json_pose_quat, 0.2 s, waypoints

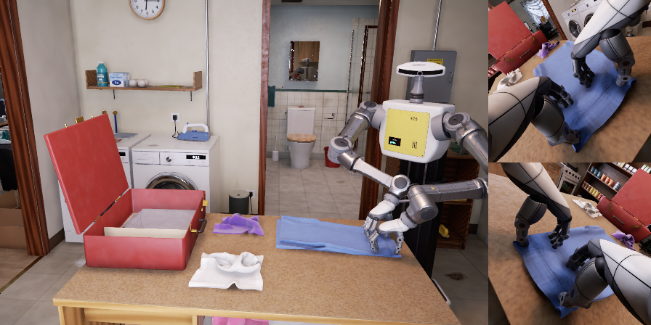R 571 178 20, 3 8 -100, 94 -33 0, 55, tips 13 15 134, 25 86 135, 6 87 135, -11 85 132. L 645 252 19, -7 -3 -100, -45 89 0, 55, tips 13 -16 134, 25 -86 135, 7 -88 135, -11 -86 131. Base. Camera 1932 929 729, -62 -74 -27, -77 64 1
{"right": {"position": [0.571, 0.178, 0.020], "rotation": [0.025, -0.816, -0.577, -0.035], "gripper": 0.055, "thumb": [0.013, 0.015, 0.134], "index": [0.025, 0.086, 0.135], "middle": [0.006, 0.087, 0.135], "ring": [-0.011, 0.085, 0.132]}, "left": {"position": [0.645, 0.252, 0.019], "rotation": [0.040, 0.230, -0.972, 0.007], "gripper": 0.055, "thumb": [0.013, -0.016, 0.134], "index": [0.025, -0.086, 0.135], "middle": [0.007, -0.088, 0.135], "ring": [-0.011, -0.086, 0.131]}, "base": [0.000, 0.000, 0.000]}

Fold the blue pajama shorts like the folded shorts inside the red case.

{"right": {"position": [0.571, 0.178, 0.016], "rotation": [0.025, -0.816, -0.576, -0.035], "gripper": 0.032, "thumb": [0.014, 0.033, 0.131], "index": [0.025, 0.077, 0.134], "middle": [0.006, 0.082, 0.134], "ring": [-0.011, 0.081, 0.132]}, "left": {"position": [0.645, 0.252, 0.016], "rotation": [0.042, 0.230, -0.972, 0.006], "gripper": 0.031, "thumb": [0.014, -0.035, 0.131], "index": [0.024, -0.076, 0.134], "middle": [0.006, -0.082, 0.134], "ring": [-0.011, -0.082, 0.131]}}
